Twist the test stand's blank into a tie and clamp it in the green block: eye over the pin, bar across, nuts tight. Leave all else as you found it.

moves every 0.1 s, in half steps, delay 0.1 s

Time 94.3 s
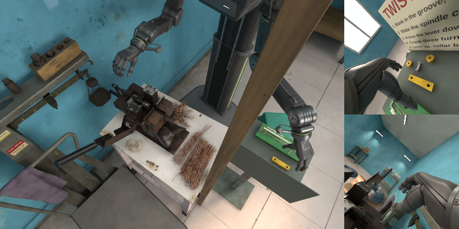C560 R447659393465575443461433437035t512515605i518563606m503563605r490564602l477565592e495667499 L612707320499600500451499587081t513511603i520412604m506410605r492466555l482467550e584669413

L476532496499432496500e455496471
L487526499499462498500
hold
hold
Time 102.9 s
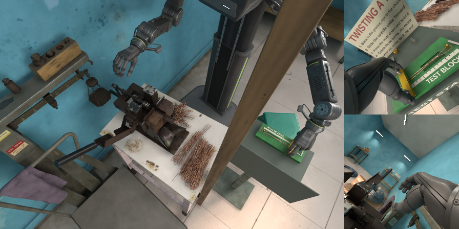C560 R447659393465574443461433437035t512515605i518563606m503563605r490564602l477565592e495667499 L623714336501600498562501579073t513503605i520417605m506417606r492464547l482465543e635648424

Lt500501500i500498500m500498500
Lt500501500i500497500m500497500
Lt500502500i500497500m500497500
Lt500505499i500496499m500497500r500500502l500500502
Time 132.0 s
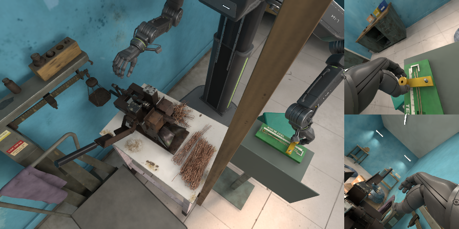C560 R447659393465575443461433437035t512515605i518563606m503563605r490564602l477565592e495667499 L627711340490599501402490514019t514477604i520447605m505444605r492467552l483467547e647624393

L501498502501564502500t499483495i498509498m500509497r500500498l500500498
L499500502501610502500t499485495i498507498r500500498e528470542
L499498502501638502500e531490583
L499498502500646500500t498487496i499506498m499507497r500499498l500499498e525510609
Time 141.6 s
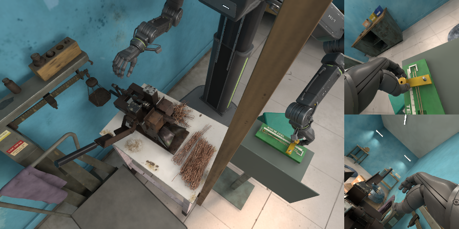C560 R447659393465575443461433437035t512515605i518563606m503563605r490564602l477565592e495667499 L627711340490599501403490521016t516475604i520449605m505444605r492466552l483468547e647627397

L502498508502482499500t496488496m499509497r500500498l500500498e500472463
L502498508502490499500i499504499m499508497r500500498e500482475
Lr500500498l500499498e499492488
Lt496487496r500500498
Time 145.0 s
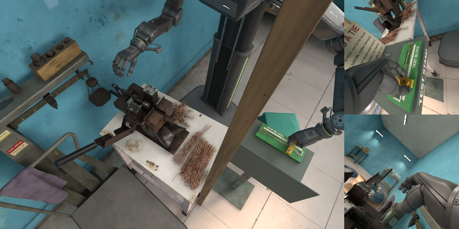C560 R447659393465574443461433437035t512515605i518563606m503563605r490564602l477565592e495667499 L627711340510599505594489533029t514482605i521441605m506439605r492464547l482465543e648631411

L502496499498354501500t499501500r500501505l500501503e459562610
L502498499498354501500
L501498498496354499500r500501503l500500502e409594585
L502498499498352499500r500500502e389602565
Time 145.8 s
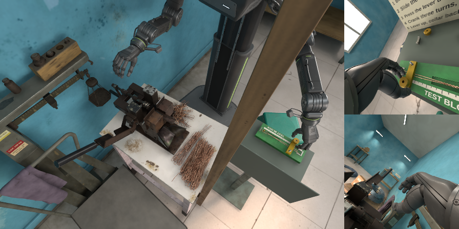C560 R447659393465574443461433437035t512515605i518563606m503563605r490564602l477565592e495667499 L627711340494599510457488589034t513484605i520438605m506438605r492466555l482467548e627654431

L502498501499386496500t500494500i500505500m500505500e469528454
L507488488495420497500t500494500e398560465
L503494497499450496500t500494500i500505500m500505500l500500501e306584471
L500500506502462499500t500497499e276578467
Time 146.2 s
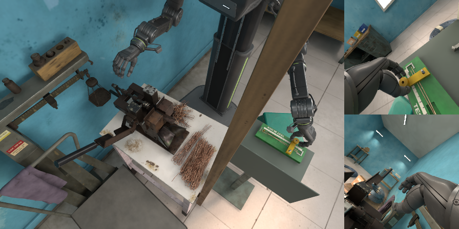C560 R447659393465574443461433437035t512515605i518563606m503563605r490564602l477565592e495667499 L628710339490599504414490551027t512481605i520442605m506442605r492466555l482467549e621658426

L494508516506466498500t501489497i499502499m500501499e309548458
L495508514506468498500t501483496i499504499m500503498r500500498l500500498e363520454
L498506509504468499500t502479494i499506498m499506497e398508453
L502502506502468499500t501480494i499506498m499507497r500500497l501500498e417500454
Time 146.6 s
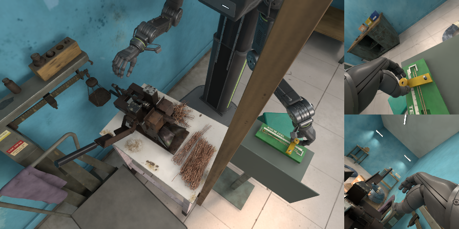C560 R446659393465575443461433437035t512515605i518563606m503563605r490564602l477565592e495667499 L627710340490599502405490529020t513478604i520446605m506444604r492466555l482467549e585669418

L502502506502468499500i499506498m499508497l501500498e432496454
L502502506502476499500m500508498r500500498
L501502504502488499500r500500498l500500498
L502500501500534500500r500500498l500500498e552504540
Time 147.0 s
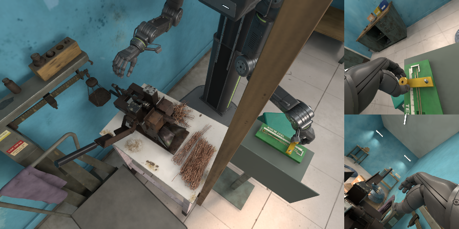C560 R447659393465575443461433437035t512515605i518563606m503563605r490564602l477565592e495667499 L627711340489599501401489513018t514476604i519447604m505444604r492466552l483467547e576668412

L504500499499584498500r500500498e636498590
L502502501500624500500e682482615
L501502502501642502500t498481494r500500498l500499498e693458603
L499502502501648502500i500503500m500505498r500499498
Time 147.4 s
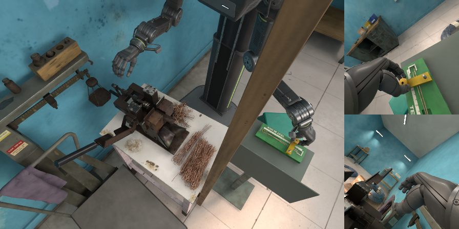C560 R447659393465574443461433437035t512515605i518563606m503563605r490564602l477565592e495667499 L627710340492600505417491555017t517477604i519449604m505446604r492467550l482467545e600666426

L499502502501648502500t495481494
L499502502501648502500i500502499l500499499
L501502502501648502500t494483494r500499499
L503502503501648502500t494484495m500504499
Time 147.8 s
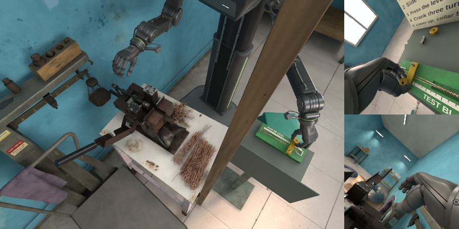C560 R447659393465574443461433437035t512515605i518563606m503563605r490564602l477565592e495667499 L626711340499599511486489598017t516477604i520449604m505446604r492466548l482465543e627653432

L502502501501648502500i500502500e626388429
L504502501501646502500t494482494m500505498r499499499
L502502499501646502500t493482494i499503499
L502502499499648502500
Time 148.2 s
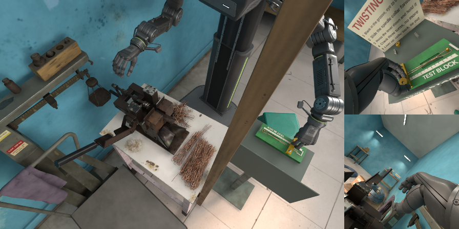C560 R447659393465574443461433437035t512515605i518563606m503563605r490564602l477565592e495667499 L626711341508599509564488576017t516476604i520447604m505445604r492465547l482465543e645637420

L501502498499648502500
L501500498499650502500t493483494i499504499m500507498e500472386
L499500496501644502500t496486496m500506498e500454376
L499500496501608502500t498495499i500502500m500502500e502452398
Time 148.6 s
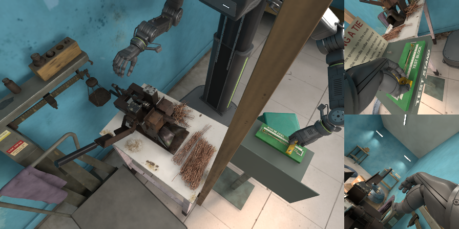C560 R447659394465574443461433437035t512515605i518563606m503563605r490564602l477565592e495667499 L627711341511599500599489503018t516476604i520447604m505445604r491464547l482465543e646632403

L498500494502564501500t500501500i500499500m500499500
Lt499501500
Lt498502500i499499500m500498500
Lt498502500i499499500m500497500
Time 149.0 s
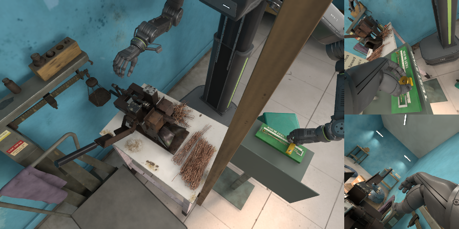C560 R447659393465574443461433437035t512515605i518563606m503563605r490564602l477565592e495667499 L627711340510599496594490466022t517478605i521444605m505444604r491464547l482465543e646628394

Lt498503500i500497500m500496500
Lt499503500
hold
Lt499502500i500499500m500499500r500502502l500502502
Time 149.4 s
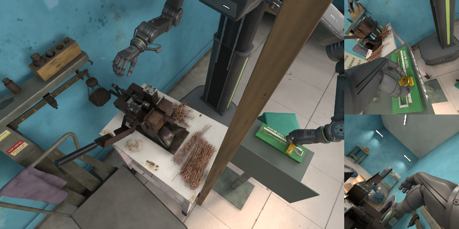C560 R447659393465574443461433437035t512515605i518563606m503563605r490564602l477565592e495667499 L627711340510599497593490466029t516482605i520441605m505440604r491464547l482465543e646628394

Lt498502500i500498501m500499501r500501505l500502504
L499498504m500499501r500501504l500501503
Lt498501500i500498500l501500502
Lm500499500r500500502l501500501
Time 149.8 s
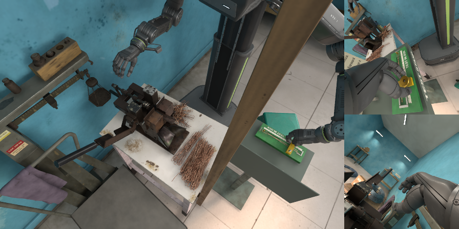C560 R447659393465574443461433437035t512515605i518563606m503563605r490564602l477565592e495667499 L627711340510599497593490466032t514483605i520439605m505439605r491466551l482467546e646628394

Ll500500501
Ll500500501
Lr500500502l500500501
Ll501500501
L501498502500478500500r500500502l500500501
L500498500500434500500l500500501
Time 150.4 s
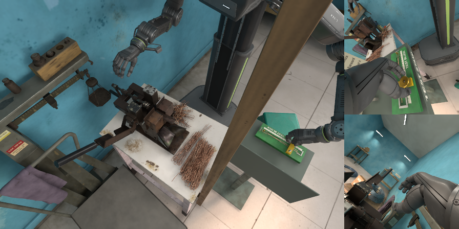C560 R447659393465574443461433437035t512515605i518563606m503563605r490564602l477565592e495667499 L627711340510599497594490468033t513484605i520438605m505438605r491466554l482467548e646628395

L500498500500392500500r500500501l500500501
L502496501500366500500l501500501
L502496501498356501500e503528613
L502496501498354501500e490540617
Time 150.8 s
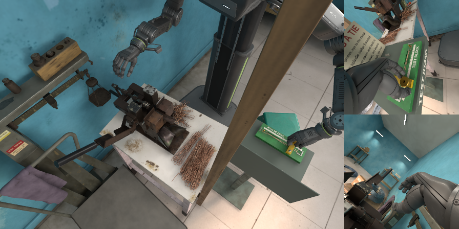C560 R447659393465574443461433437035t512515605i518563606m503563605r490564602l477565592e495667499 L627711340511599505594489533033t513484605i520438605m505438605r491466555l482467549e648630408

L502496499498354501500l500500501e478544610
L502496499498354501500
L499496498496354501500e433576590
L499498498496352499500
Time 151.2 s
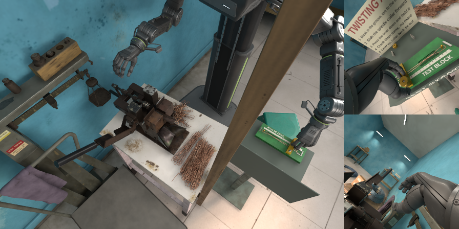C560 R447659393465574443461433437035t512515605i518563606m503563605r490564602l477565592e495667499 L627711340504599511538488592033t513484605i520438605m505438605r491466555l482467550e643638425

L502498499498352499500e383608556
L503500503499350498500e407578523
L503500503499350498500e438552492
L503500503499352498500e452540467
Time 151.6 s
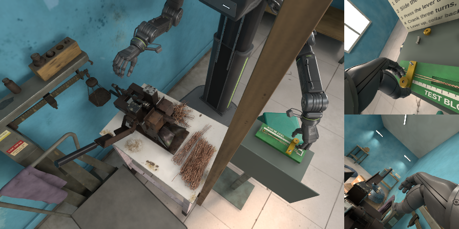C560 R447659393465574443461433437035t512515605i518563606m503563605r490564602l477565592e495667499 L627711341494599511457488589033t513484605i520438605m505438605r491466555l482467550e627653431

L504498501497370497500t500495500i500504500m500505500e451540457
L503496497497406497500
L505484482493440496500t500495500i500504500m500505500e361570467
L502496499499462498500t499500500i500504500m500505500e284582467
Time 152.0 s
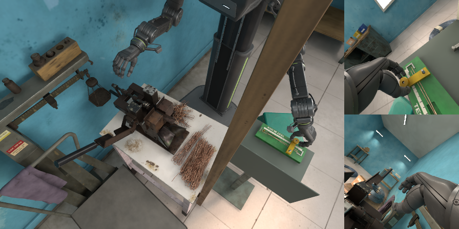C560 R447659393465574443461433437035t512515605i518563606m503563605r490564602l477565592e495667499 L628710339490599503413490549028t512482605i520442605m505442605r491466555l482467550e618660425

L497504511504470499500t500498499i500504500e293566469
L491514521508472500500t500494499i499499500m500501500e357532470
L495510514506474498500t500489498i499501500m500502499r500500499l500500499e411512470
L500504506502474499500t501490498i499501499m500503498r500500498l500500498e427506466
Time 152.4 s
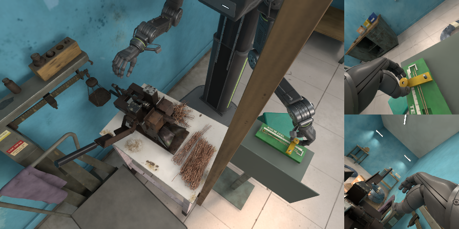C560 R447659393465575443461433437035t512515605i518563606m503563605r490564602l477565592e495667499 L627710340490599503406489533023t512479604i520444605m506444605r491466555l482467550e590668420

L502502506502474499500t501490498i500504499m500505498l501500498e430502463
L501500502500472500500t501489498i500504499m499506498r500500498l501500498e438500461
L501500502499472498500t501488497r500500498l501500498e444498461
L501500502499476498500t501487497i499504499m499507498r500500498
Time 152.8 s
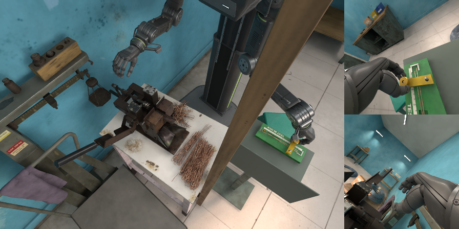C560 R447659393465575443461433437035t512515605i518563606m503563605r490564602l477565592e495667499 L627711340489599501402489518020t513478604i520446605m505445605r492466552l482467547e579669414

L501500502502484499500t501486496i499505499m500508497r500500498l500500498e469496477
L502500501500516500500t501485496i499506499r500500498e521502515
L504498499499566498500t502483495i499507498m500509497r500500498l500500498e607500573
L501500498499610498500e682486613
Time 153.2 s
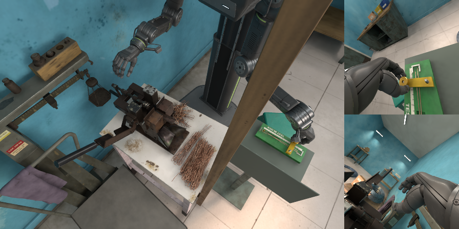C560 R447659393465575443461433437035t512515605i518563606m503563605r490564602l477565592e495667499 L627711340490599502403490523019t512478604i519447605m505446605r492466550l482467545e581669416

L500500500500636500500t502480494m500509497r500499498l500499498
L499502502503646503500
L496502501501648504500t500481494i500504499m500507497
L496500501501648502500t499483495m500506498r500499499l500499499
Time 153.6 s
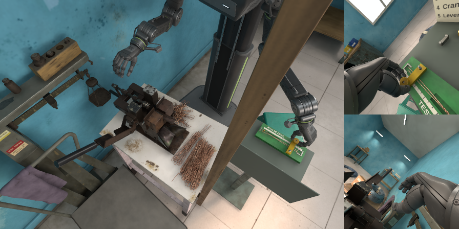C560 R447659393465574443461433437035t512515605i518563606m503563605r490564602l477565592e495667499 L627711340495599510449489585019t514478605i520447604m505447605r492465548l482466544e611662431

L496500501499648502500i499504499e662402502
L499500502499648502500t499484495
L499500502499646502500r500499499e630394444
L499500502501646502500t499485496i500504499m500506498
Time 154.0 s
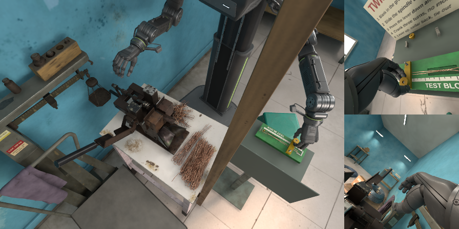C560 R447659393465574443461433437035t512515605i518563606m503563605r490564602l477565592e495667499 L627711340504599510530489595019t514478604i519446605m505446605r492464547l482465543e636646429

L498500501501646502500e561438411
L498500501501646502500
L499500502499648502500i499504499
L499500502499648502500e509468388
